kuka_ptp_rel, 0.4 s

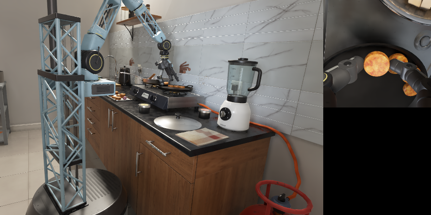R joints -14 22 -23 116 16 36 -19, 662 -49 997, 16 0 -99, 99 1 16, 40, tips 0 -34 176, 30 107 171, 0 30 178, -30 110 169. Torso joints 482. Base. Camera -464 -1168 1157, 68 69 -23, 72 -69 7

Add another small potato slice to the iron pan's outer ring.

PTP_REL {A1 0.21, A2 0.21, A3 0.22, A4 0.39, A5 0.25, A6 -0.61, A7 -0.27}
GRIP(43.1)
SET_thumb({thumb_x 0.0, thumb_y -3.5, thumb_z 0.5})
SET_index({index_x 0.0, index_y -5.0, index_z 3.2})
SET_middle({middle_x 0.0, middle_y 5.7, middle_z 0.8})
SET_ring({ring_x 0.0, ring_y 2.5, ring_z -1.6})
